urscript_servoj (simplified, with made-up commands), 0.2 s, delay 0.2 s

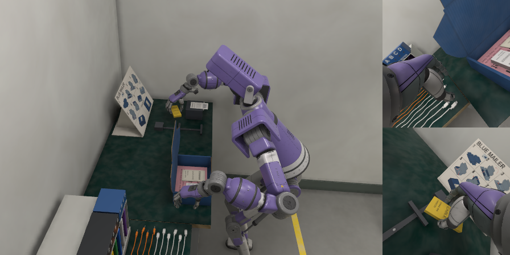R joints 32 74 -4 103 81 -55 -11, 486 -393 881, 2 1 -100, 92 40 2, 45, tips 16 14 124, 21 74 126, 4 73 125, -12 73 122. L joints -13 51 51 132 72 -68 -5, 356 389 909, 9 -2 -100, -97 23 -9, 52, tips 15 -13 125, 21 -80 125, 4 -80 125, -12 -81 122. Torso joints 392. Base. Camera 322 1442 2065, 3 -82 -58, -100 -6 4
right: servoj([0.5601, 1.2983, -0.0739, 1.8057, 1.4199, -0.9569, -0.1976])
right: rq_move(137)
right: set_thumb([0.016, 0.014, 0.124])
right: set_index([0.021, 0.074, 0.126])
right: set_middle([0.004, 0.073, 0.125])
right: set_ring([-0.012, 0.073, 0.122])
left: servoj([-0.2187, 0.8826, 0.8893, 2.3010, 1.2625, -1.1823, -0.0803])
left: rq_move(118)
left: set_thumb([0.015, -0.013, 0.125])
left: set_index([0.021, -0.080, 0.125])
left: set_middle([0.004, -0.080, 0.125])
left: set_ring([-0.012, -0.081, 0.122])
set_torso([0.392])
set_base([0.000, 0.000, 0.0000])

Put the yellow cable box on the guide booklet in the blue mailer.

right: servoj([0.6100, 1.2802, -0.1121, 2.0109, 1.6091, -1.0889, -0.5078])
right: rq_move(176)
right: set_thumb([0.016, 0.033, 0.121])
right: set_index([0.021, 0.063, 0.124])
right: set_middle([0.004, 0.068, 0.124])
right: set_ring([-0.013, 0.071, 0.122])
left: rq_move(119)
left: set_thumb([0.015, -0.014, 0.125])
